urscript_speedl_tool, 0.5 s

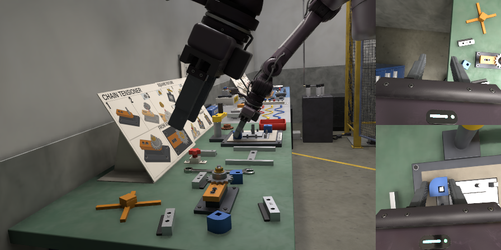R 178 275 1214, -47 87 16, 32 0 95, 41. L -9 66 425, -47 87 15, 31 0 95, 48. Base. Camera 319, -1 18 98, 100 8 0

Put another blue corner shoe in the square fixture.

speedl(in_tool([0.022, 0.000, -0.042, 0.00, 0.00, 0.00]), a=5) # right
rq_move(160) # right
speedl(in_tool([0.000, 0.000, 0.000, 0.00, 0.00, 0.00]), a=5) # left
rq_move(144) # left
set_base([0.000, 0.000, 0.000])
